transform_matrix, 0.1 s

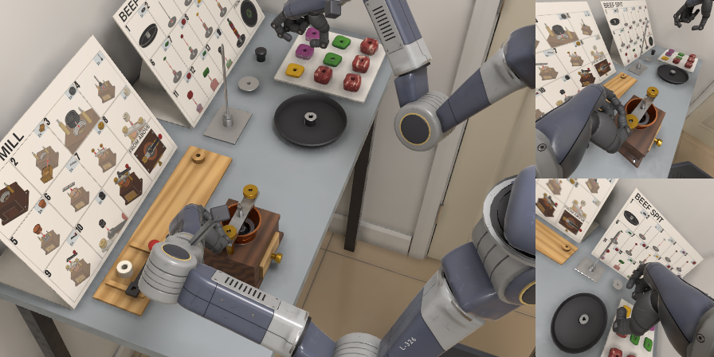R 556 -298 211, 0 0 -100, 100 0 0, 22, tips 16 21 106, 17 73 108, 6 44 74, -10 40 66, -21 39 59. L 532 132 137, -38 -52 -77, -81 59 0, 0, tips 18 -45 99, 18 -58 107, 6 -45 63, -10 -43 56, -22 -41 51. Base. Camera 192 744 1127, 25 -59 -77, -93 -38 -1
right matrix: -0.002 1.000 -0.003 0.556 1.000 0.002 0.000 -0.298 0.000 -0.003 -1.000 0.211; gripper: 0.022; thumb: 0.016 0.021 0.106; index: 0.017 0.073 0.108; middle: 0.006 0.044 0.074; ring: -0.010 0.040 0.066; little: -0.021 0.039 0.059
left matrix: -0.456 -0.806 -0.378 0.532 -0.619 0.592 -0.517 0.132 0.640 -0.002 -0.768 0.137; gripper: 0.000; thumb: 0.018 -0.045 0.099; index: 0.018 -0.058 0.107; middle: 0.006 -0.045 0.063; ring: -0.010 -0.043 0.056; little: -0.022 -0.041 0.051
base: 0.000 0.000 0.000

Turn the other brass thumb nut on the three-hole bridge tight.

right matrix: -0.002 1.000 -0.001 0.552 1.000 0.002 0.001 -0.297 0.001 -0.001 -1.000 0.212; gripper: 0.023; index: 0.018 0.073 0.108; middle: 0.006 0.043 0.073; ring: -0.010 0.040 0.065
left matrix: -0.468 -0.794 -0.388 0.521 -0.608 0.608 -0.511 0.129 0.641 -0.003 -0.767 0.138; thumb: 0.018 -0.040 0.102; index: 0.020 -0.048 0.102; middle: 0.006 -0.044 0.063; ring: -0.010 -0.043 0.055; little: -0.021 -0.041 0.051
base: 0.000 0.000 0.001
